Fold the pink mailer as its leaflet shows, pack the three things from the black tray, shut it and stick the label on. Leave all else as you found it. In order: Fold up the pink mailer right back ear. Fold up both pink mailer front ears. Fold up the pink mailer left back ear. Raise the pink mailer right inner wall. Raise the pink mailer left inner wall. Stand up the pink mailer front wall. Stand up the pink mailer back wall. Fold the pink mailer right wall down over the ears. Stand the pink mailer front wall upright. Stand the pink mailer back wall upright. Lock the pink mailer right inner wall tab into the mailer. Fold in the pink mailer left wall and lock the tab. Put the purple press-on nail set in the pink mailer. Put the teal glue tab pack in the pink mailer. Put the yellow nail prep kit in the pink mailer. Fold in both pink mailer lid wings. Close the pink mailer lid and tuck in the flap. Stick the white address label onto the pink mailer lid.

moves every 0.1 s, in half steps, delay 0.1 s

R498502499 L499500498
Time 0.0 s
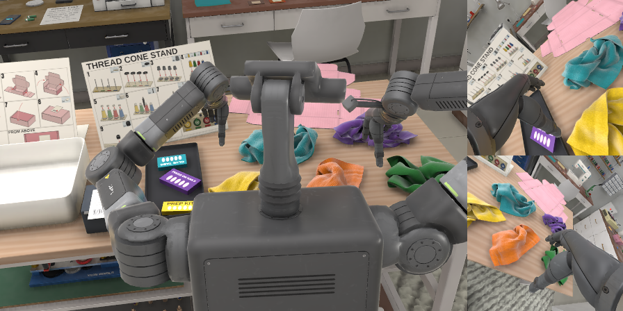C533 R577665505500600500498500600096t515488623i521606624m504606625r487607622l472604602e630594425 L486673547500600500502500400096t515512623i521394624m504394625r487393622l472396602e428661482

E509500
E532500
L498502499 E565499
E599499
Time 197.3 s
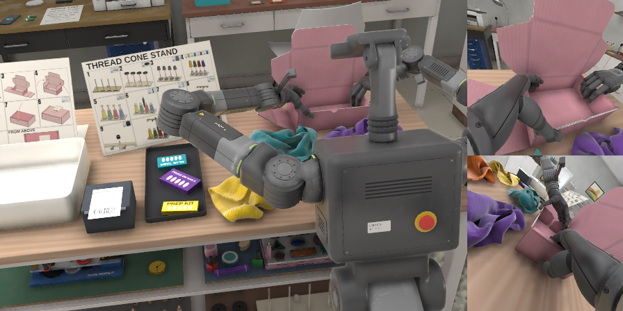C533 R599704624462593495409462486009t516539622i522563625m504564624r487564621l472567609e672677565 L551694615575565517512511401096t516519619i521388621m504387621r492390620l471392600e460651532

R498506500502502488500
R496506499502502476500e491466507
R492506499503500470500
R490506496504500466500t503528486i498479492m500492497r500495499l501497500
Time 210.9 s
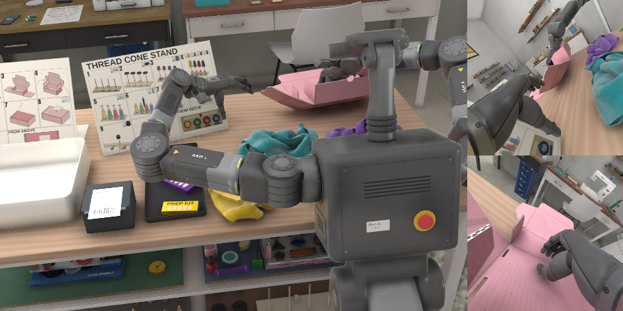C533 R570699637483598505481492598026t515526624i521568625m504568625r488568622l473570609e649640567 L496685606543587526426550455096t515512623i521394624m504393625r488393621l472396602e445669510

R511458402522496516500t500495500i500505500m500504500r500505500l500504500e566468460
R514470403515498509500m500503500l500504500e551472464
R517482410506500501500t500497500i500503500m500503500r500503500e536476470
R516492419503500496500t500497500i500503500m500503500r500503500l499503500e526480476
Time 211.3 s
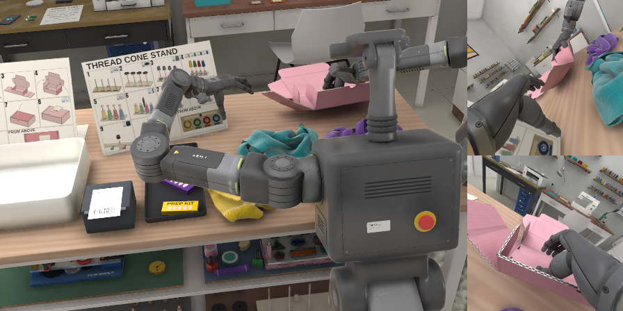C533 R572690620473594520480474595036t515521624i521572625m504572625r488573622l473575609e662633559 L496685606543587526426550455096t515512623i521394624m504393625r488393621l472396602e445670510

R512498439i500502500e515484482
R508500467
hold
R502502498
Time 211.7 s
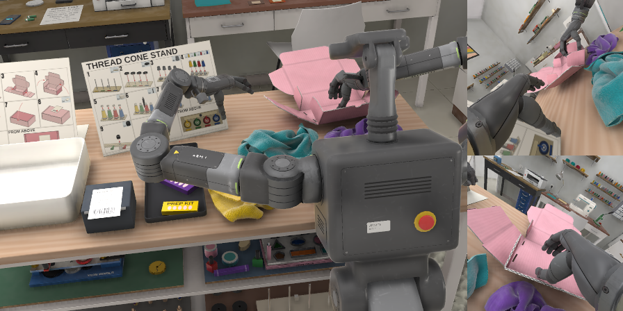C533 R574688608474594521480473594041t515519624i521575625m504575625r488576622l472577609e666630556 L496685606543587526426550455096t515512623i521394624m504393625r488393621l472396602e445670510

hold
hold
hold
R502502498
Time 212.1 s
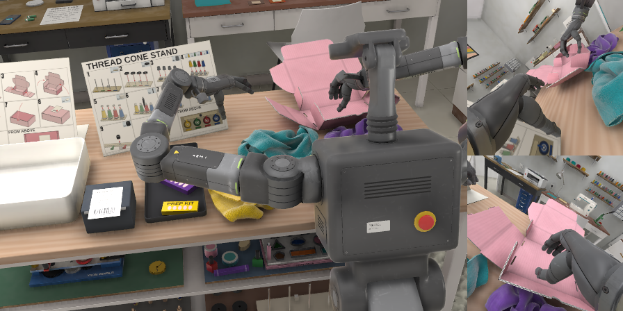C533 R574688607474594521479474594041t515518624i521575625m504575625r488576622l472578609e667630556 L496685606543587526426550455096t515512623i521394624m504393625r488393621l472396602e445670510

R505502497
hold
hold
hold
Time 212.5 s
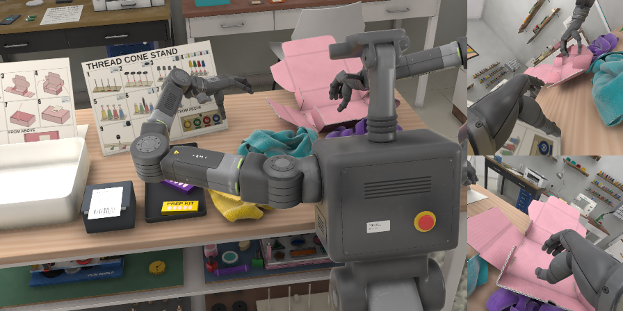C533 R574688607474594521479474594041t515518624i521575625m504575625r488576622l472578609e667630556 L496685606543587526426550455096t515512623i521394624m504393625r488393621l472396602e445670510

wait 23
R501500494498500498500
R500500478491502492500
R499500455486504485500
R499504437481506479500
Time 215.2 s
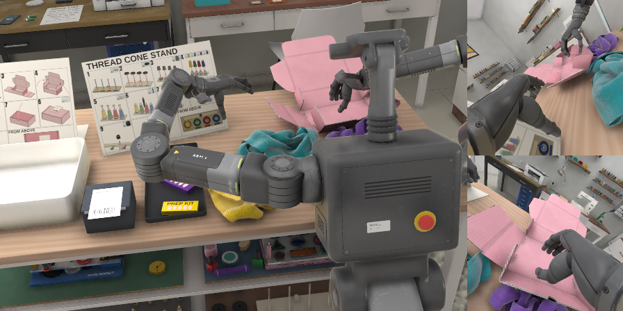C533 R574688605477596517479478595041t515518624i521575625m504575625r488576622l472578609e666629555 L496685606543587526426550455096t515512623i521394624m504393625r488393621l472396602e445670510

R497510433480506476500e457458489
R498522453483504481500
R500534478
R501540496496500497500
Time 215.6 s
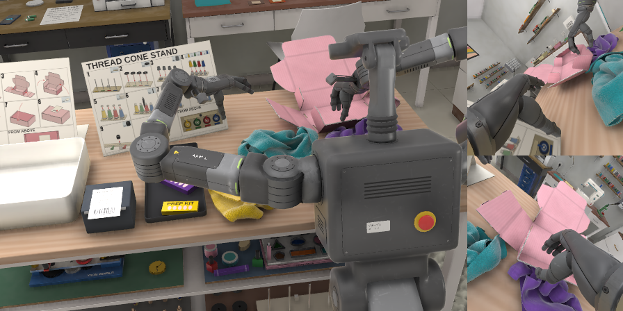C533 R574691594491599506481492598042t515518624i521575625m504575625r488576622l472578609e659622554 L495685606543587526426550455096t515512623i521394624m504393625r488393621l472396602e445669510

R497534506
R492520511
R487508516500500500500
R484502520
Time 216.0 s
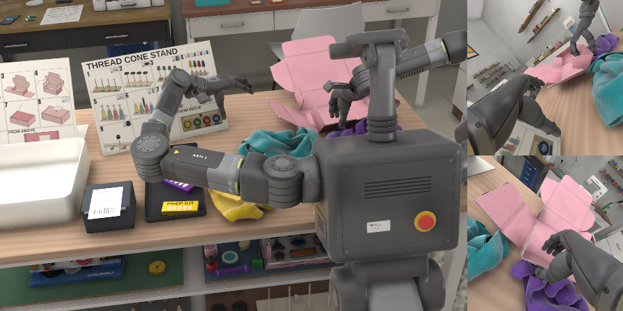C533 R573696595492600506480493598042t515518624i521575625m504575625r488576622l472578609e657625557 L496685606543587526426550455096t515512623i521394624m504393625r488393621l472396602e445669510

R484500520
R484502520e479496505
R487500518e479498505
R492500513
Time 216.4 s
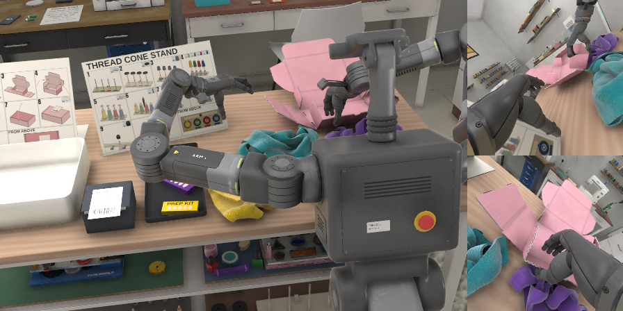C533 R569696599492600505480493598042t515518624i521575625m504575625r488576622l472578609e653626558 L496685606543587526426550455096t515512623i521394624m504393625r488393621l472396602e445669510

hold
hold
hold
hold
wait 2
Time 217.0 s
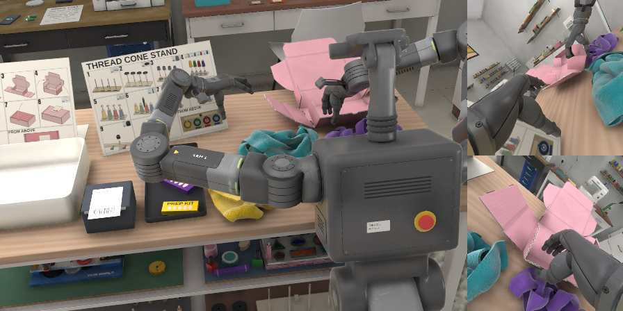C533 R568696601492600505480493598042t515518624i521575625m504575625r488576622l472578609e652626559 L496685606543587526426550455096t515512623i521394624m504393625r488393621l472396602e445669510

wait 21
R514504500510498510500t500502500i500499500r500498500l500498500
R528510505521496520500t501508499i500496499m500498499r500495500l500496500
R535514506526494527500t502520496i500489498m500494499
R534512504522494528500t502524494i500488497m500493498r500495500l500495500
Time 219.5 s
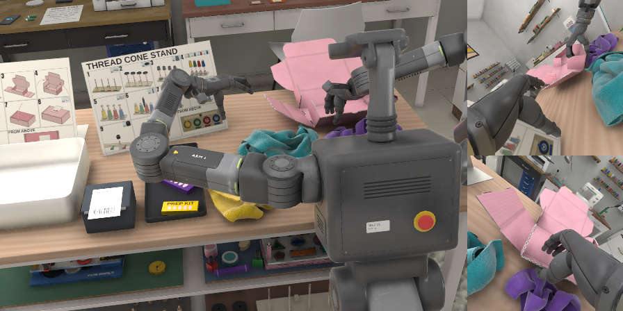C533 R571697602484598514480483596036t515522624i521573625m504574625r488573622l472575609e656627558 L496685606543587526426550455096t515512623i521394624m504393625r488393621l472396602e445669510

R524510502512496522500t499497501i500501501m500499501r500498500l500498500
R516508501502498514500t499493503i500500502m500497501r500495500l500495500
R506504501491498507500e514498492
R504502501483498503500t500500501i500496500m500495500r500495500l500495500
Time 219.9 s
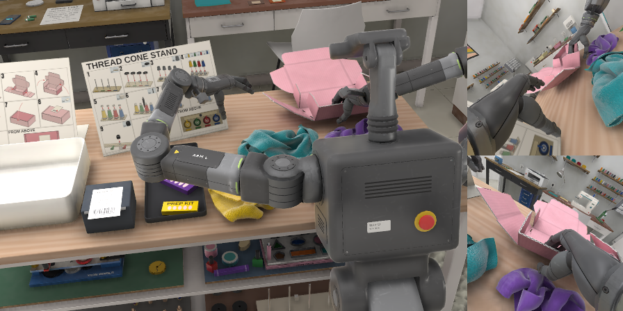C533 R575699603470593520480474594025t515528624i521568625m504569625r488568622l472570609e668635558 L496685606543587526426550455096t515512623i521394624m504393625r488393621l472396602e445669510

R502502500480498501500t500503501i500496500m500495500l500496500
R502502498478500500500t500506499i500495499m500498500r500495500l500495500
R502500498478500500500t500501500i500498500m500498500r500498500l500497500
R502502498478500500500t500504500i500495500m500495500r500495500l500495500
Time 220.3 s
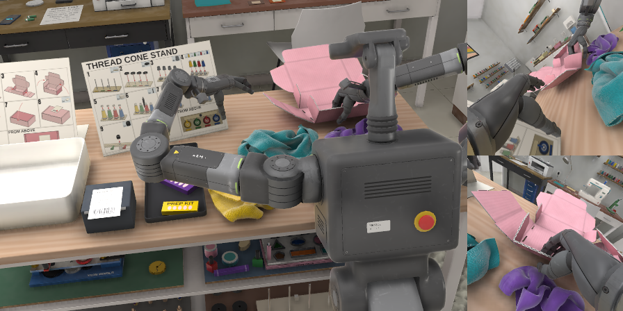C533 R575699602470595506480487597017t515532624i521562625m504564625r488563622l472565609e668633557 L496685606543587526426550455096t515512623i521394624m504393625r488393621l472396602e445669510

R505504497475498502500r500495500l500494500
R505504495473500504500i500495500m500495500r500495500l500494500e502498498
R505502497481500505500t500499500i500495500m500495500r500500499l500494500
Ri500495500m500495500r500501499l500494500
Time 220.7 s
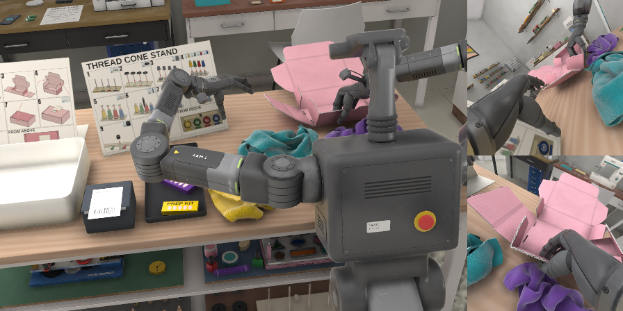C533 R575699601468594490480504598010t516533625i521558625m504560625r487560622l472558609e668633557 L496685606543587526426550455096t515512623i521394624m504393625r488393621l472396602e445669510

Ri500495500m500499500
Rt500504499i500496499m500498499
Rt501520493i499492496m500495497r500499500
Rt503534485i499485492m501491495r500497499l501498499
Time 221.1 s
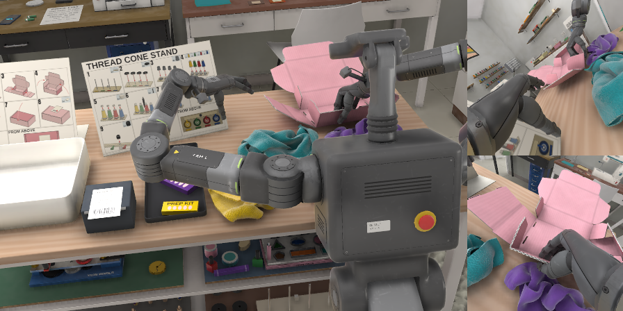C533 R575699601468594489479505598007t516533624i521553625m504557625r488561621l472554610e668633557 L496685606543587526426550455096t515512623i521394624m504393625r488393621l472396602e445669510

Rt504536481i499481490m501489494r500496499l501497499
Rt504532483r500496499l501496499
hold
Rr501498499
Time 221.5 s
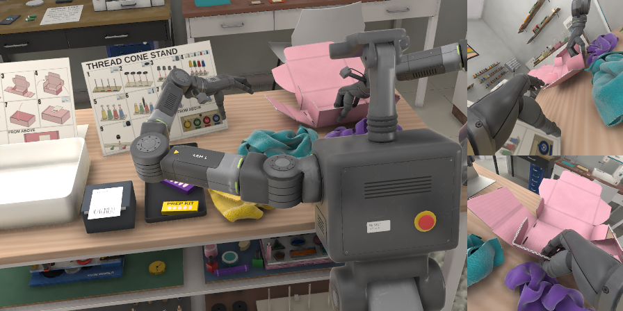C533 R575699601468594489479504598000t515540622i520552624m504555624r487557620l472553609e668633557 L496685606543587526426550455096t515512623i521394624m504393625r488393621l472396602e445669510

Rm500490496r501498499l502496499
Ri500480490l502497499
hold
hold
